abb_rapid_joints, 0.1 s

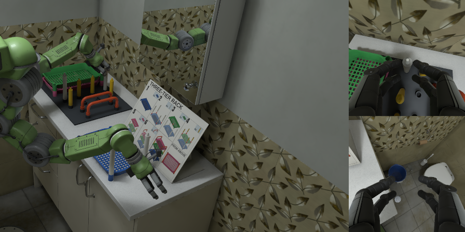R joints 58 -28 67 80 30 -98 95, 345 -617 140, 33 -52 -79, -59 -77 26, 49, tips 19 -32 146, 18 33 147, -18 32 147, -18 -33 147. L joints -2 35 31 41 156 82 -113, 801 176 151, 61 -2 -79, -3 -100 0, 24, tips 19 20 146, 18 -20 146, -18 -20 146, -18 20 146. Torso joints 748. Base. Camera -521 -1215 1142, 70 47 -54, 62 -77 14
T_ROB_R: MoveAbsJ [58.0,-27.6,67.4,80.1,30.2,-98.3,94.7], vmax, fine, tool0;
T_ROB_R: g_MoveTo 48.7;
T_ROB_R: Set_thumb [18.6,-32.0,146.1];
T_ROB_R: Set_index [18.4,32.6,146.6];
T_ROB_R: Set_middle [-18.4,32.4,146.6];
T_ROB_R: Set_ring [-18.4,-32.6,146.5];
T_ROB_L: MoveAbsJ [-1.7,34.6,31.0,41.0,156.4,81.9,-113.2], vmax, fine, tool0;
T_ROB_L: g_MoveTo 24.1;
T_ROB_L: Set_thumb [18.7,20.3,146.3];
T_ROB_L: Set_index [18.4,-19.8,146.2];
T_ROB_L: Set_middle [-18.4,-20.3,146.0];
T_ROB_L: Set_ring [-18.4,19.6,146.3];
Set_torso [748.3];
Set_base [0.0,0.0,0.0];

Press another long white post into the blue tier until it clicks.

T_ROB_R: MoveAbsJ [58.0,-27.7,67.4,80.1,30.3,-98.3,94.7], vmax, fine, tool0;
T_ROB_R: g_MoveTo 49.1;
T_ROB_R: Set_thumb [18.6,-32.2,146.1];
T_ROB_R: Set_index [18.4,32.5,146.7];
T_ROB_R: Set_middle [-18.4,32.3,146.6];
T_ROB_R: Set_ring [-18.4,-32.5,146.5];
T_ROB_L: MoveAbsJ [-1.7,34.5,30.4,40.9,156.9,80.7,-112.7], vmax, fine, tool0;
T_ROB_L: g_MoveTo 17.0;
T_ROB_L: Set_thumb [18.7,16.3,146.3];
T_ROB_L: Set_index [18.4,-15.8,146.2];
T_ROB_L: Set_middle [-18.4,-16.2,146.0];
T_ROB_L: Set_ring [-18.4,15.7,146.4];
Set_base [-0.1,-0.1,0.0];
